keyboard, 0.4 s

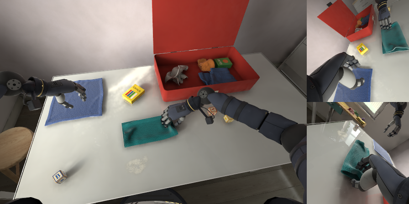R 89 648 335, -16 99 -4, -97 -16 -19, 38, tips 16 21 124, 21 72 125, 4 75 125, -12 72 122, -28 74 110. L -323 499 364, 5 100 5, -72 7 -69, 40, tips 15 -19 124, 21 -74 126, 4 -74 125, -13 -75 122, -28 -76 109. Base. Head 0 54. Camera 667, 0 81 59, 100 0 0

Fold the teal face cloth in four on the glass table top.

R> d3 f2 w1 x34 thumb 1 15 -4 index 0 -11 -2 middle 0 -9 -1 ring 0 -5 0 little 0 -6 0
